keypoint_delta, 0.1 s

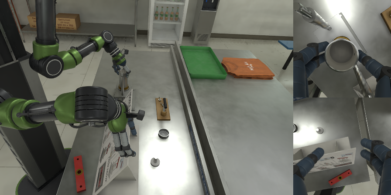R -23 512 398, 35 94 -4, -11 0 -99, 67, tips 0 -43 145, 12 41 147, -12 42 147. L -109 649 1013, 17 96 22, 78 1 -62, 45, tips 0 31 145, 12 -31 146, -12 -31 146. Base. Camera 853, 3 63 77, 100 -5 0

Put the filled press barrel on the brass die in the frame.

R500500500500500504499500495t500500500i500501500m500500500 L500505499489499510513500492t500481495i500516496m500516496 B500500500
